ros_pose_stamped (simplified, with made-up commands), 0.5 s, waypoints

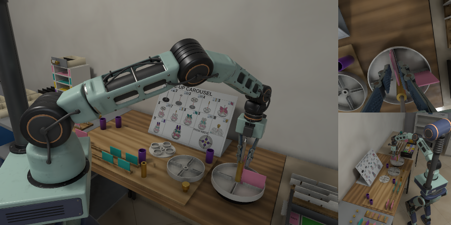R 670 110 104, 0 0 -100, 70 -71 0, 20. Base. Camera 159 -562 639, 25 88 -40, 97 -26 5
pose: {position: {x: 0.6699, y: 0.1095, z: 0.1042}, orientation: {x: -0.925, y: -0.380, z: -0.002, w: 0.002}}
gripper: {position: 0.0200}
base: {forward: 0.0000, left: 0.0000, turn_left: 0.000}

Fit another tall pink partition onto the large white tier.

pose: {position: {x: 0.6249, y: 0.1435, z: 0.1544}, orientation: {x: -0.897, y: -0.442, z: -0.003, w: 0.002}}
base: {forward: -0.0002, left: 0.0002, turn_left: 0.000}
